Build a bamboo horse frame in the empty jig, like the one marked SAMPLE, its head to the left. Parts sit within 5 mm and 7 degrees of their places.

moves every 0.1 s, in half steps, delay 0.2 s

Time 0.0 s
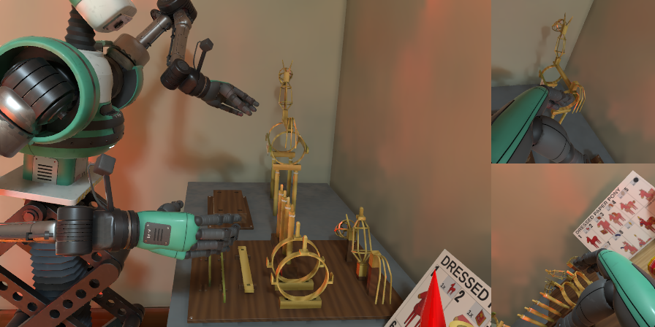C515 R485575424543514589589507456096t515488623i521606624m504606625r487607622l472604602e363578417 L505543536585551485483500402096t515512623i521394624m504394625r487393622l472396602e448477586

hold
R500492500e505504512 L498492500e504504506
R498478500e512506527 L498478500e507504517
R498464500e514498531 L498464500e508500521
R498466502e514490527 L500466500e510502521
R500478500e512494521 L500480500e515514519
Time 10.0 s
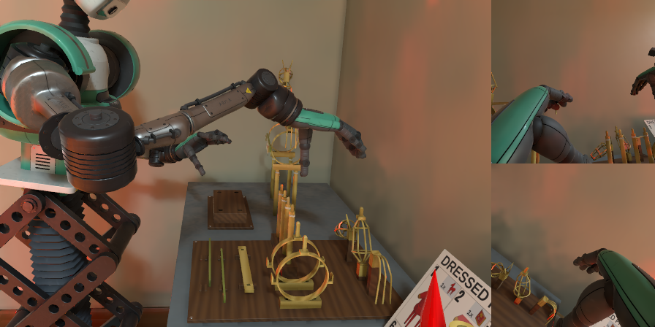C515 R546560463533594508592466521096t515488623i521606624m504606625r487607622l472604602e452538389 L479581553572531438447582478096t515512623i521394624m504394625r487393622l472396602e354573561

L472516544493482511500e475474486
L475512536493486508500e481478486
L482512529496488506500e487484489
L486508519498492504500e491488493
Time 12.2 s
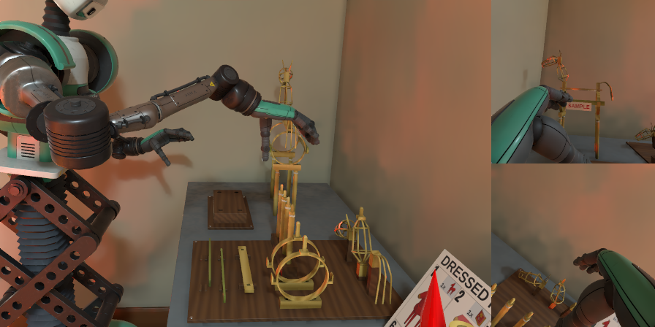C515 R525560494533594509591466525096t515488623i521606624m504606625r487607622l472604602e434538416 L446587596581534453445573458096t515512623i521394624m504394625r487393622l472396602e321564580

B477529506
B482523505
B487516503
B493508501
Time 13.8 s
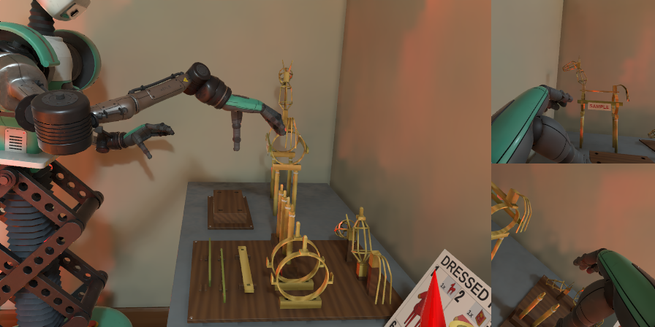C515 R509560515533594510590466527096t515488623i521606624m504606625r487607622l472604602e421538435 L428587614582534455446573457096t515512623i521394624m504394625r487393622l472396602e304564595

Rm502500500r503451448l507440468
Rl505463455
Rl501490466
Rl500500486
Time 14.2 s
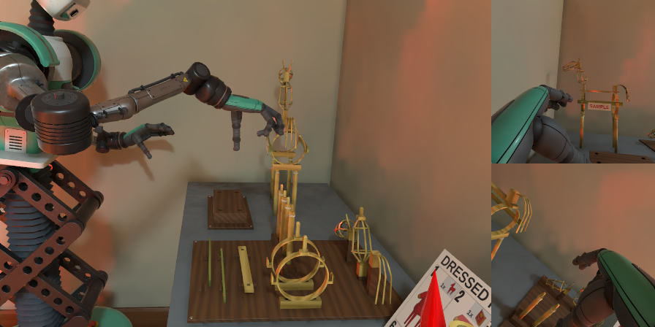C515 R509560515533594510590466527096t515488623i523605624m506606625r489542589l477548596e421538435 L428587614582534455446573457096t515512623i521394624m504394625r487393622l472396602e304564595

Ri500498501r500500495l500501494 Lm500501500r500501500
R508510503t500506501i500491501m500494500 Lt500494501i500506501m500506500r500506500l500504502
R520524506t500511501i500486501m500488500 L500498498t500489501i500511501m500512500r500512500l500509504
R533544509498498500500t500512501i501488500m500488500 Lt500488501i500512501m500512500r500512500
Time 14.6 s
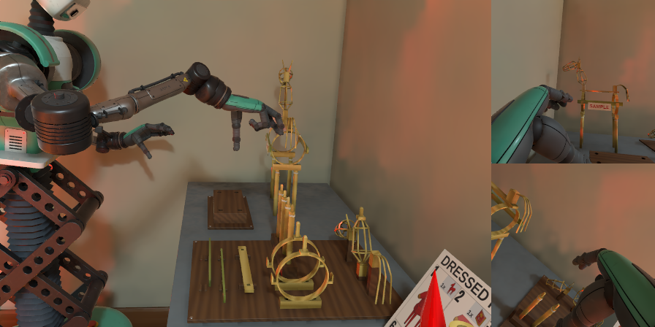C515 R509560515533594510590466527096t515488623i523605624m506606625r490540569l479538562e421538435 L428587614582534455446573457096t515512623i521394624m504394625r487393622l472396602e304564595

R545558512t500513500i501490500m500488500 L502498498t500487500i500512500m500512500r500512500l500504502
R551572512498498502500t500512500i500489500m500488500 L502498498502500500500t500488500i500511500m500512500r500512500l501505503
R549578512t500513500i500489500m500488500 L500496498t500488500i500511500m500512500r500512500l501510503
R543580509500498500500t500512500i500489500m500488500 L500496498t500488500i500511500m500512500r500512500l500515502
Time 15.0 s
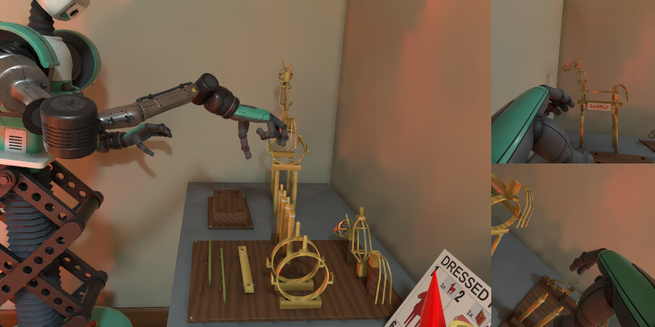C515 R515568516532594510590466528074t515502624i524589626m506592625r490540566l479539560e423541439 L428587614582534455446573457075t515498624i521409626m504408625r488408622l472404606e303564595

R533580509t500511500i500495500m500488500 Lt500489500i500512500m500512500r500512500l500515501
R524576506t500508500i500494500m500495500e506522525 L500498498t500491500i500512500m500512500r500512500l500512500
R516574503498500498500t500502500m500496500 L500498498t500491500i500513500m500512500r500512500l500512500
R510564501t500498500i500499500m500499500 L500496498t500491500i500511500m500511500r500511500l500512500
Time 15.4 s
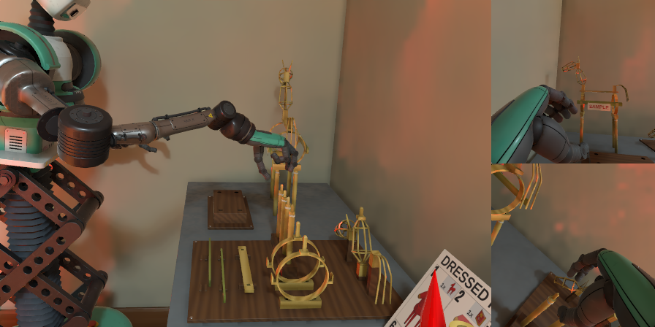C515 R524584519531595510590468530044t515517624i524576626m506576625r490540566l479539560e426547446 L428586614582535455446573458044t515483624i521424626m504424625r488424622l472420609e303564595

R504558500500500500500t500506499i499496499m500494499r500501499l500500499 L500496498502498500500t500490500m500505500r500505500l500505500
R502538500t500502500i500499500m500499500r500501500l501500500 L500498498t500499499i500503499r500504500l500505500
R500518500t500506499i500496499m500497499r500500499l500500499 Lt501491497i500507498m500504499
Rt500499500i500501500m500502500r500500501l500500501 Lt500498500i500501500m500502500r500501500
